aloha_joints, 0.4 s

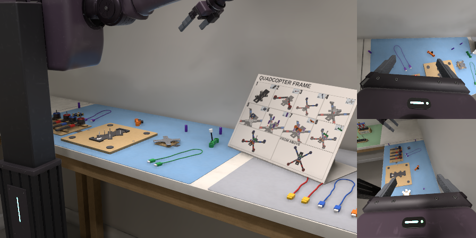R joints 1 103 12 107 -53 54 -121, 463 -283 442, 21 75 -63, 97 -25 2, 110. L joints -26 60 41 134 -68 -7 -87, 445 285 310, 64 -39 -67, -39 -91 16, 110. Torso joints 870. Base. Camera -895 -925 494, 86 44 -26, 46 -89 -1
[-0.456, 1.045, 0.715, 2.346, -1.187, -0.118, -1.524, 1.00, 0.012, 1.805, 0.201, 1.867, -0.916, 0.939, -2.109, 1.00, 0.870, 0.000, 0.000, 0.000]

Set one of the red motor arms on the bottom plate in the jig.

[-0.267, 1.057, 0.462, 2.333, -1.192, -0.120, -1.449, 1.00, 0.012, 1.805, 0.201, 1.867, -0.916, 0.939, -2.109, 1.00, 0.870, 0.000, 0.000, 0.000]
